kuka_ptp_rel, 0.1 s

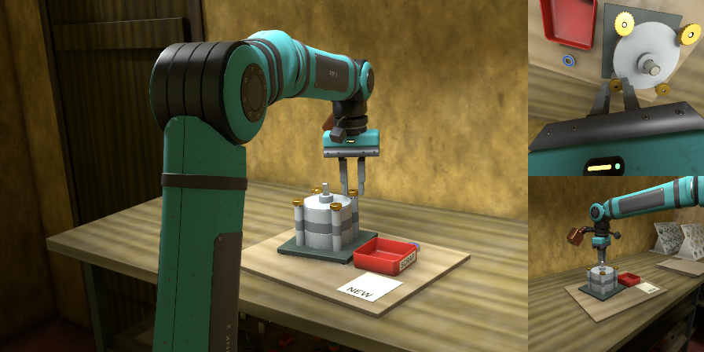R joints -8 11 90 0 79 -13, 765 96 129, 0 0 -100, -36 93 0, 22. Camera -375 -445 509, 80 54 -26, 54 -84 -7

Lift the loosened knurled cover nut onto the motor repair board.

PTP_REL {A1 -0.01, A2 -0.02, A3 0.00, A4 0.01, A5 0.04, A6 -12.39}
GRIP(0.4)
